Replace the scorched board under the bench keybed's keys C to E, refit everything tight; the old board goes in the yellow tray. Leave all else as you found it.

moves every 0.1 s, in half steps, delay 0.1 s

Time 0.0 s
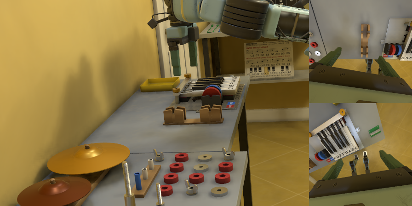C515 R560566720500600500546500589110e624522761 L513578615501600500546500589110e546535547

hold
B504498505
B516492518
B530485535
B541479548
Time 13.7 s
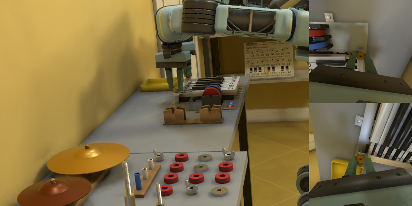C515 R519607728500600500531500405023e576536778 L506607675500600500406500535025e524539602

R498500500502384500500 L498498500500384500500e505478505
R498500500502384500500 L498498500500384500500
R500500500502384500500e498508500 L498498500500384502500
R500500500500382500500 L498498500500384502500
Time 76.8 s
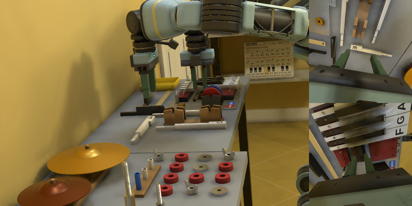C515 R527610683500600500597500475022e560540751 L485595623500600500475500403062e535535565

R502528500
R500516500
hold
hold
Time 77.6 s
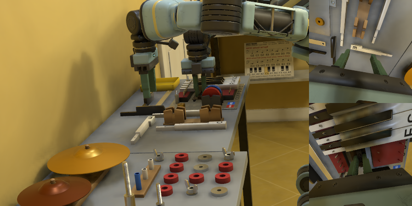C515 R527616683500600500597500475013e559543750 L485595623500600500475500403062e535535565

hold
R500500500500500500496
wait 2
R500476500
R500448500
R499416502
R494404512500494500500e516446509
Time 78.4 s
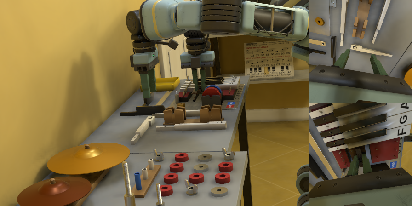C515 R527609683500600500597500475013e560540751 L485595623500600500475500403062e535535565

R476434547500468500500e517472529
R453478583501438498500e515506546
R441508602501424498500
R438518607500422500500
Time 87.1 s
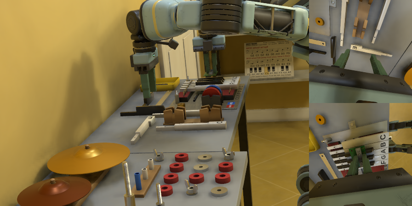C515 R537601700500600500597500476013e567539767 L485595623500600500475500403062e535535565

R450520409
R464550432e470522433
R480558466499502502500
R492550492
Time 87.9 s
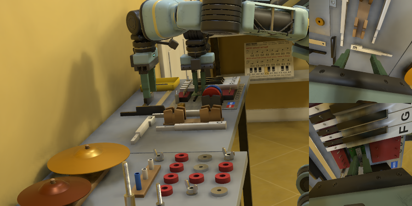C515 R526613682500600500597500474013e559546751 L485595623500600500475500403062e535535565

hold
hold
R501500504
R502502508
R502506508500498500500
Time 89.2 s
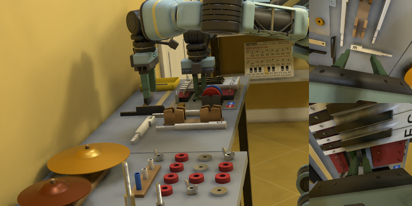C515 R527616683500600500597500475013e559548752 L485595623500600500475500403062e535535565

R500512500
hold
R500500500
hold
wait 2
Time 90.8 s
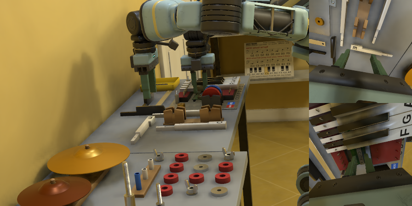C515 R527612683500600500597500475023e559546752 L485596623500600500475500403062e535535565

R520448586 L501518506
R523466610 L502522508
R528480619e560488599 L502524508
R528482621e570490599 L501526506
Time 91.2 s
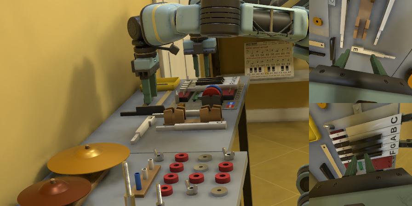C515 R532602706500600499597500475023e571540773 L485601625500600500475500403062e534537566

R528482621e574496590 L501526506
R528484621502500500500e579500582 L502524508
R528484621e583502575 L502520508
R527484617e586508568 L501516506
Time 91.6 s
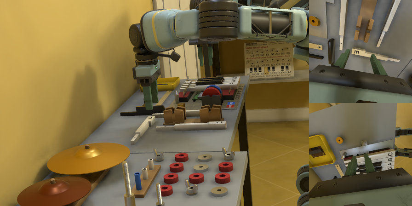C515 R539598732500600500597500475023e589540791 L486606626500600500475500403062e533539567

R525486607e578508554 L501514504
R521490581 L500510502
R512492553 L500506502
R505496523 L500504500
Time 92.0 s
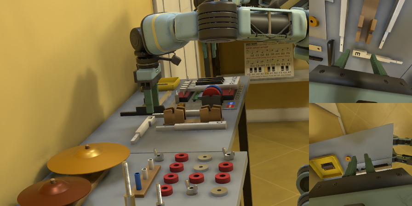C515 R544596749499600499597500475023e601542799 L486608627500600500475500403062e533540567

hold
hold
hold
L498516500
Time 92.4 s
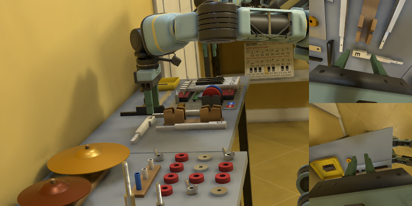C515 R544595750500600500597500475023e603542800 L486608627500600500475500403062e533540567

L498532500
L500538500
L500532500
L500526500
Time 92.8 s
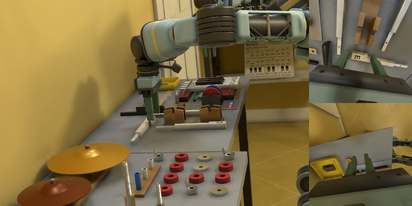C515 R544595750500600500597500475023e603542800 L486614627500600500475500403062e532542568

L500522500
L500514500
hold
hold
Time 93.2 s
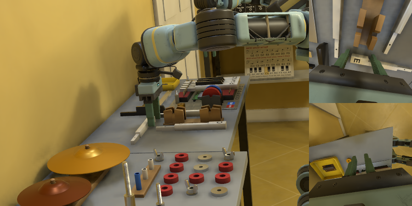C515 R544595750500600500597500475023e603542800 L486618627500600500475500403062e531544568

L500500500500500500478
hold
hold
hold
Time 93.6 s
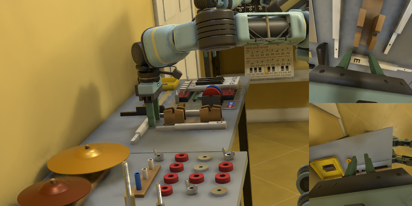C515 R544595750500600500597500475023e603542800 L486618627500600500475500403049e531544568

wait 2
L500470500
L500438500
R500500502 L502406501e512452497
L512394509500506500500e514446499
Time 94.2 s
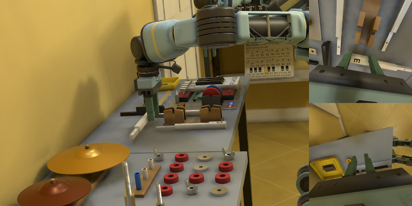C515 R544595750500600500597500475023e603542800 L486610627500600500475500403049e533539567

L543420535498530500500e507464504
L576462562498554500500e500480510
L594492577498566500500e494486520
L597502580500568500500e490488529
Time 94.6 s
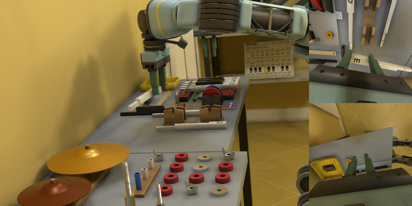C515 R544595751500600500597500475023e603542800 L495596634499600500455500411049e534534568

L599508582500570498500
L599508582500570498500
L599508582500568498500
L599508582500568498500
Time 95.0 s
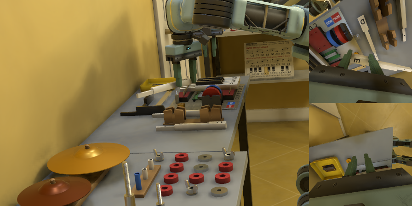C515 R544595751500600500597500475023e603542800 L516597651499600500416499445049e531532576

L599508582500570500500e483488578
L597508580500570500500
L594512577500568498500
L586522570500562498500
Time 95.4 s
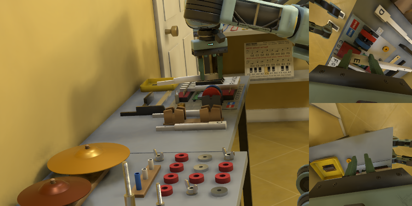C515 R544595751500600500597500475023e603542800 L541598670499600499400499501049e527530599

L554532545502540500500
L523538519
L505528503
L500514500
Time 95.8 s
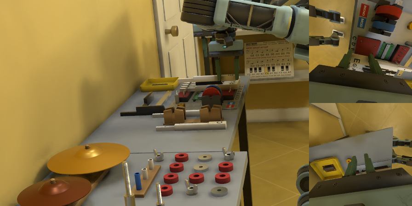C515 R544595751500600500597500475023e603542800 L551605678500600500403500525049e526534608

hold
hold
hold
hold
L500502500
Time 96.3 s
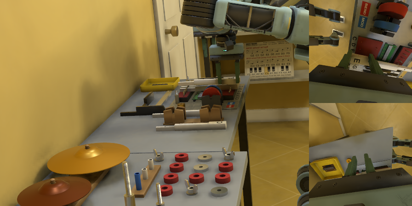C515 R544595751500600500597500475023e603542800 L551606678500600500403500525049e526535608

L500504498
L500506498
L500510500
L500512502
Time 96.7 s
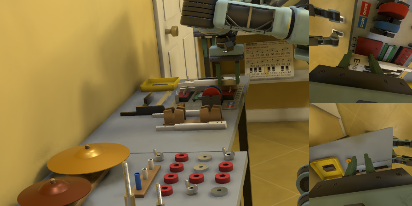C515 R544595751500600500597500475023e603542800 L551607678500600500403500525049e525535607

L500510502
L500510502
L500510500e501498504
L500510500
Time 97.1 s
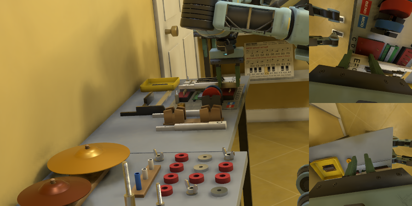C515 R544595751500600500597500475023e603542800 L551610678500600500403500525049e525536608

L500510500
L500510502
L500510502
L500510500
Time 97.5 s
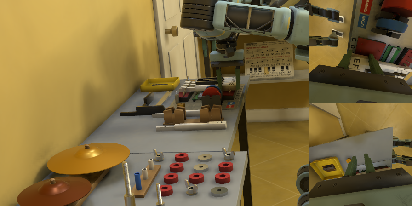C515 R544595751500600500597500475023e603542800 L551612678500600500403500525049e525537609

L500512500
L500512500
L500500500
hold
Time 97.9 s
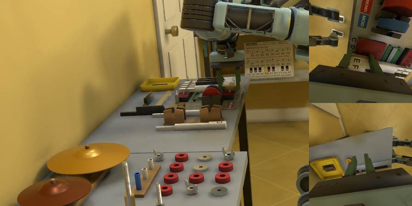C515 R544595751500600500597500475023e603542800 L551612678500600500403500525049e525537609

hold
hold
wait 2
L500500500500500500510
L500500500500500500508
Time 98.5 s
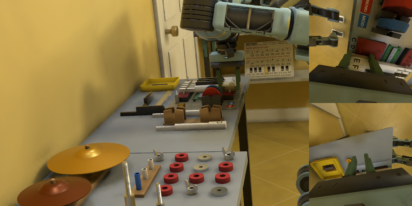C515 R544595751500600500597500475023e603542800 L551612678500600500403500525049e525537609

hold
hold
L500494500
L500472500
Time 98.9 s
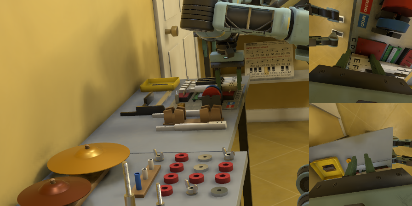C515 R544595751500600500597500475023e603542800 L551612678500600500403500525057e525537609

L495448495500504500500
L478438476498524500500
L461444458500546500469
L445466439500566498500e495542417
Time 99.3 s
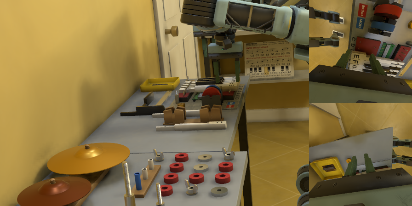C515 R544595751500600500597500475023e603542800 L548602675500600500407500537057e526533601

L432490428498578499500e493574409
L427502425498582500500e504554413
L429502426498580500500e514528419
L434500427498580500500e519516424
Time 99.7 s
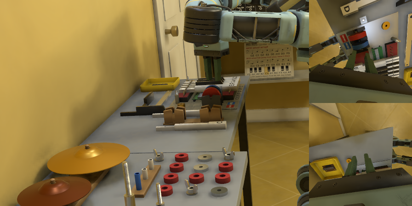C515 R544595751500600500597500475023e603542800 L535599662500600500436500576026e526543586

L434500427498580500500e523514431
L432502428498580500500e523514439
L432512429500580500500e523516448
L440524436500574500500
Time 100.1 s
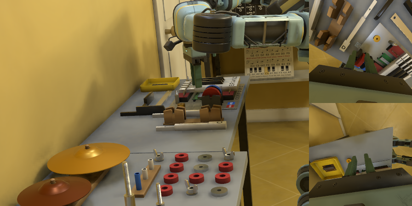C515 R544595751500600500597500475023e603542800 L520599647500600500489500599026e530546571

L462536460498546500500
L486542485498518500500
L498526499
L500510500
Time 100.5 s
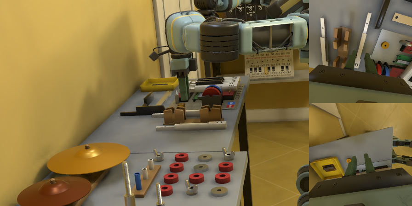C515 R544595751500600500597500475023e603542800 L512607637500600500525500597026e533552564

L500500500
hold
L500502500
L500516500
L500532500
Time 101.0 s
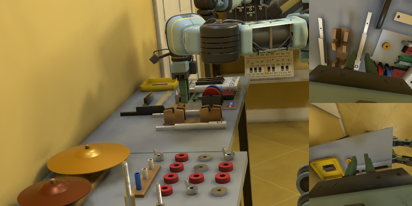C515 R544595751500600500597500475023e603542800 L511608637500600500525500597026e533552564

L500534502
L499530502
L500526500
L500522500
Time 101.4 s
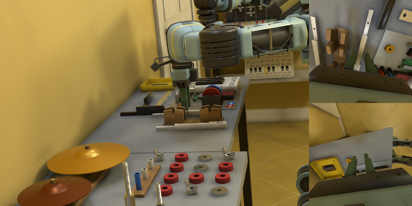C515 R544595751500600500597500475023e603542800 L511614638500600500525500597026e532555564

L500514500
hold
hold
L500498500500500500474
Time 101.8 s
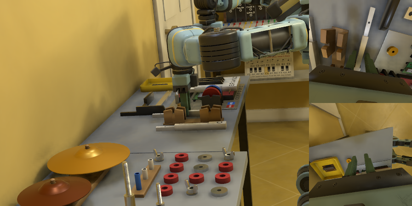C515 R544595751500600500597500475023e603542800 L511617638500600500525500597026e532556564

hold
hold
hold
hold
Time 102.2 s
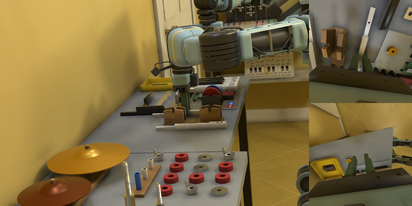C515 R544595751500600500597500475023e603542800 L511617638500600500525500597013e532556564

hold
L500476500
L500448500
L503420505e500458502
L509408514
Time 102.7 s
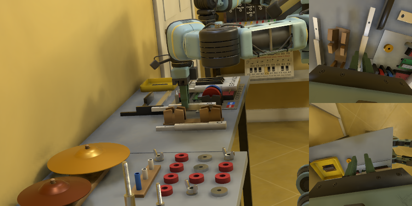C515 R544595751500600500597500475023e603542800 L511610638500600500525500597013e532554564

L523430548
L539466581
L550490599
L553496603e470484591
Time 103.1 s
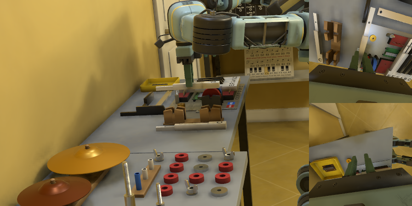C515 R544595751500600500597500475023e603542800 L518597650500600499525501597013e529547572

L553498603e477484594
L550500601e481490597
L546514592e487504593
L541528579e492512580
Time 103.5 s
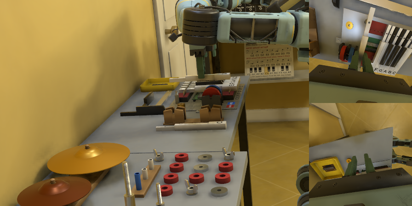C515 R544595751500600500597500475023e603542800 L531598674500600499525501597013e524544598

L523534548e496514544
L508534517
L500526500
L500514500
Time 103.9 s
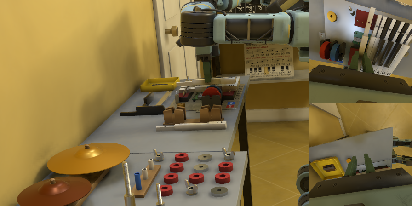C515 R544595751500600500597500475023e603542800 L534604680500600499525501597013e523547605

hold
L500500500
L500500498
hold
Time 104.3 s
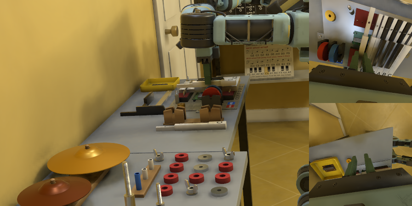C515 R544595751500600500597500475023e603542800 L534605680500600500525500597013e523548605

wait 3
L500502500
L500506500502500501500
L500508500
L501510498
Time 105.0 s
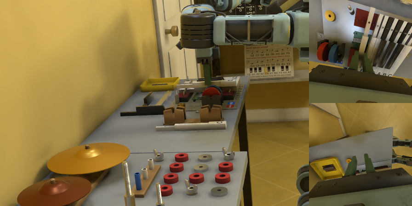C515 R544595751500600500597500475023e603542800 L534606680499600501525500597013e523548604

L502512500
L500510500
L498508500
L498508500
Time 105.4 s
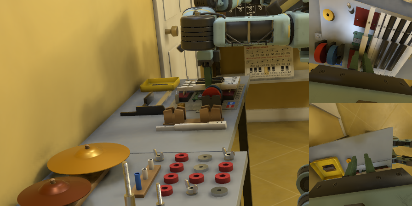C515 R544595751500600500597500475023e603542800 L534608680500600501525500597013e523549604

L500510500
L500512500
L500512500
L500512500
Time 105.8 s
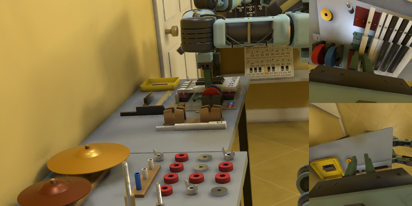C515 R544595751500600500597500475023e603542800 L534611680499600501525500597013e523551604

L500512500
L500512500
L500514500
L500500500500500500500
hold
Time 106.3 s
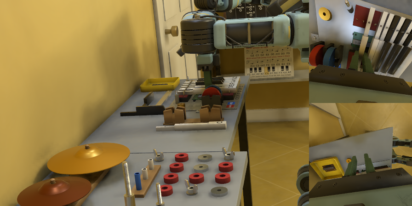C515 R544595751500600500597500475023e603542800 L534611680500600500525500597013e523551605

hold
hold
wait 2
L500500500500500500510
L500500500500500500504
